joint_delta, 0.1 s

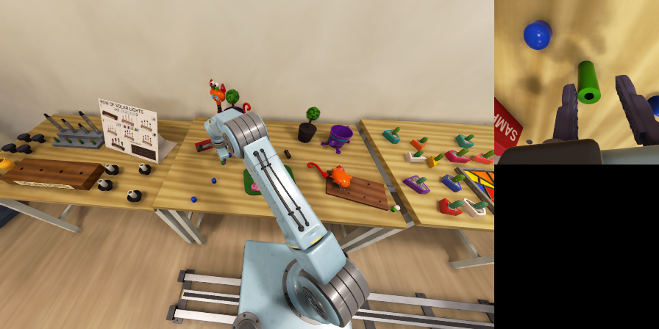R joints -40 57 -6 71 -10 61 76, 577 381 48, 1 0 -100, -87 -50 -1, 37. Torso joints 511. Base. Camera 16 192 693, 63 6 -78, 10 -100 0

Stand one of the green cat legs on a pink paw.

R500501501507503490503500 B500500500
